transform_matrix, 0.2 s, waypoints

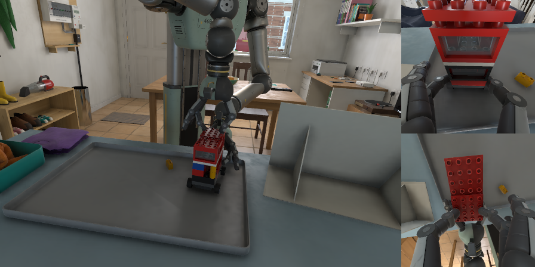R 471 -242 168, 0 0 -100, -74 -67 -1, 35, tips 0 -25 145, 23 81 144, 0 28 147, -23 80 144. L 452 -221 48, 62 -65 -44, -74 -66 -7, 58, tips 0 39 145, 23 -77 145, 0 -36 147, -23 -78 145. Base. Camera 984 -638 410, -76 52 -38, 54 84 6
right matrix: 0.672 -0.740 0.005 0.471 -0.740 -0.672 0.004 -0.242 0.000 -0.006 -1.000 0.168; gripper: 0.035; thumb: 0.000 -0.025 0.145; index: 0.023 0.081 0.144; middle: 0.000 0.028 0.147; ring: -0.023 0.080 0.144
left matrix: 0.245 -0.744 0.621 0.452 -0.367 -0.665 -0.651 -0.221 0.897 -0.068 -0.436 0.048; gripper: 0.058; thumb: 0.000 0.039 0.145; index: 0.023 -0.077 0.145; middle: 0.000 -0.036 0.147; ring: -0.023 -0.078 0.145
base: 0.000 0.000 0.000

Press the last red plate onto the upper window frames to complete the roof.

right matrix: 0.672 -0.740 0.005 0.471 -0.740 -0.672 0.003 -0.243 0.001 -0.006 -1.000 0.166; gripper: 0.021; thumb: 0.000 -0.019 0.143; middle: 0.000 0.017 0.144
left matrix: 0.245 -0.745 0.621 0.452 -0.368 -0.664 -0.651 -0.221 0.897 -0.069 -0.437 0.048; gripper: 0.043; thumb: 0.000 0.021 0.141; index: 0.023 -0.078 0.145; middle: 0.000 -0.007 0.139
